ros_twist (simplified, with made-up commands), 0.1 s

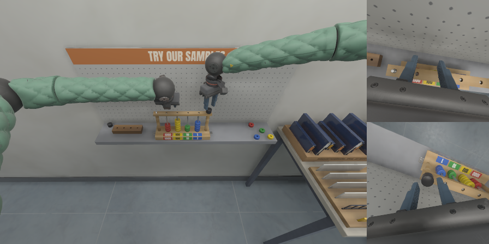R 735 -136 211, 0 0 -100, -56 83 0, 38. L 759 64 196, 58 -3 -82, -5 -100 0, 43. Base. Head 0 44. Camera 149 0 670, 71 -1 -70, -1 -100 0

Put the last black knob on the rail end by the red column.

right_twist: {linear: {x: -0.004, y: 0.003, z: 0.003}, angular: {x: 0.00, y: 0.00, z: 0.00}}
right_gripper: {position: 0.038}
left_twist: {linear: {x: 0.025, y: 0.222, z: -0.063}, angular: {x: -0.01, y: 0.00, z: -0.04}}
left_gripper: {position: 0.043}
cmd_vel: {linear: {x: 0.000, y: 0.000}, angular: {z: 0.00}}
head: {pan: 0.00, tilt: 0.00}
